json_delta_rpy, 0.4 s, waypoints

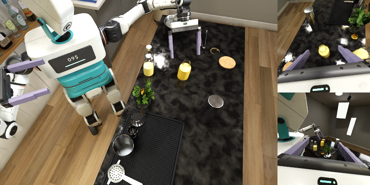R 297 -107 372, 7 100 -7, 100 -7 -4, 128. L 315 538 165, 61 -19 -77, -38 -92 -7, 128. Camera 777 64 834, -47 19 -86, 45 89 -5

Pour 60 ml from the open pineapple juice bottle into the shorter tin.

{"right": {"position": {"x": 0.1, "y": -0.1, "z": 0.0}}, "left": {"position": {"x": -16.0, "y": 12.4, "z": -37.0}, "rotation": {"roll": -3.0, "pitch": 1.9, "yaw": 2.3}}}
